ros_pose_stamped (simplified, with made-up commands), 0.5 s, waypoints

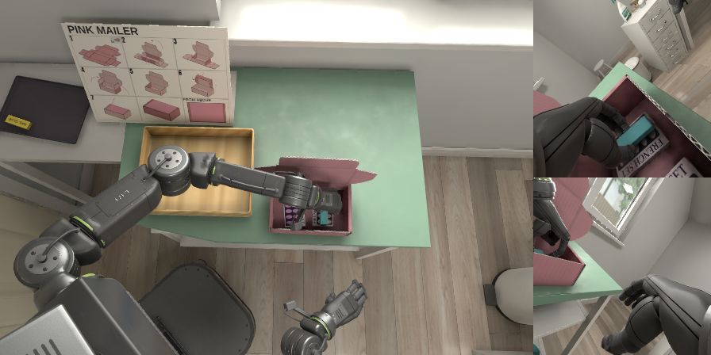R 482 -238 848, 45 7 -89, 87 -24 43, 55, tips 13 6 104, 17 73 105, 4 74 106, -11 74 102, -23 74 92. L 605 -58 814, 4 5 -100, -70 72 1, 16, tips 13 -23 104, 20 -52 105, 5 -52 104, -9 -36 47, -18 -35 43. Base. Camera 349 -101 1829, 19 21 -96, 73 -69 0
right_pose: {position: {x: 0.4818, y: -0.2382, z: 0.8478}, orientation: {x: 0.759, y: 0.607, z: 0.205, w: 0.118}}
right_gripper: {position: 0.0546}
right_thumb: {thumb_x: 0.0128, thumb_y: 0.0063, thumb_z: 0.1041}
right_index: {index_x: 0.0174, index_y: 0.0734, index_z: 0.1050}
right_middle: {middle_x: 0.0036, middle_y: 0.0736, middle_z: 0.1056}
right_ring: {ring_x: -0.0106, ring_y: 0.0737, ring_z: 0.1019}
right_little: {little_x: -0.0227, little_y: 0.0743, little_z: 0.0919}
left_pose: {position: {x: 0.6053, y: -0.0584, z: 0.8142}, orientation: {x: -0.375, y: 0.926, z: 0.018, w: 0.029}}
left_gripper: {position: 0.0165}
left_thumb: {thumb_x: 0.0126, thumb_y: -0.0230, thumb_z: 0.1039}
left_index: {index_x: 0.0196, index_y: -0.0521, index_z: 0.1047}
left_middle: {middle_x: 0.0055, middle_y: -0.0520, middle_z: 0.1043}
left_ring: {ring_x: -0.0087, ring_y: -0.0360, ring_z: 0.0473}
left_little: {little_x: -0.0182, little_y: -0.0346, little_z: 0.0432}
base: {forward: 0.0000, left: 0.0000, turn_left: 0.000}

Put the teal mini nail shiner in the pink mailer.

right_pose: {position: {x: 0.4817, y: -0.2379, z: 0.8479}, orientation: {x: 0.759, y: 0.607, z: 0.205, w: 0.118}}
right_gripper: {position: 0.0543}
right_thumb: {thumb_x: 0.0130, thumb_y: 0.0063, thumb_z: 0.1036}
right_index: {index_x: 0.0175, index_y: 0.0726, index_z: 0.1051}
right_middle: {middle_x: 0.0036, middle_y: 0.0735, middle_z: 0.1056}
right_little: {little_x: -0.0235, little_y: 0.0747, little_z: 0.0912}
left_pose: {position: {x: 0.6070, y: -0.0570, z: 0.8034}, orientation: {x: -0.376, y: 0.926, z: 0.015, w: 0.032}}
left_gripper: {position: 0.0017}
left_thumb: {thumb_x: 0.0142, thumb_y: -0.0375, thumb_z: 0.0998}
left_index: {index_x: 0.0190, index_y: -0.0450, index_z: 0.1026}
left_middle: {middle_x: 0.0047, middle_y: -0.0457, middle_z: 0.1015}
left_ring: {ring_x: -0.0089, ring_y: -0.0354, ring_z: 0.0468}
left_little: {little_x: -0.0177, little_y: -0.0338, little_z: 0.0438}
base: {forward: 0.0000, left: 0.0002, turn_left: 0.000}
